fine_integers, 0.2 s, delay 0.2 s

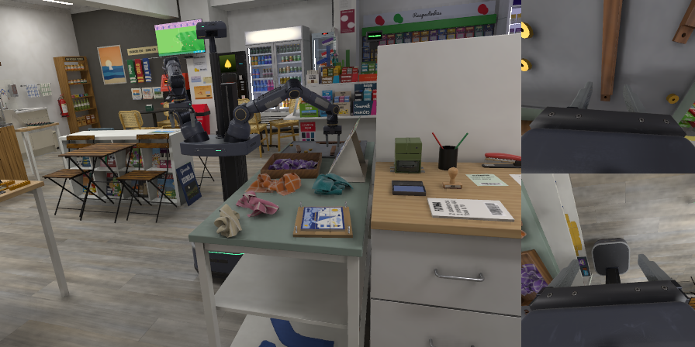R 445 5 306, 0 0 -100, 0 -100 0, 110. L -146 709 59, 0 0 -100, -5 100 0, 57. Base. Camera 2127 1012 576, -90 -32 -28, -31 95 -8
44504,476,30592,31399,0,-23,11000,-14581,70915,5949,-736,31371,-58,5691,0,0,0

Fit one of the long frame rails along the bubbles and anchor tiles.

44530,459,30583,31398,0,-18,11000,-14956,70943,5733,-1203,31370,39,5691,3,0,0
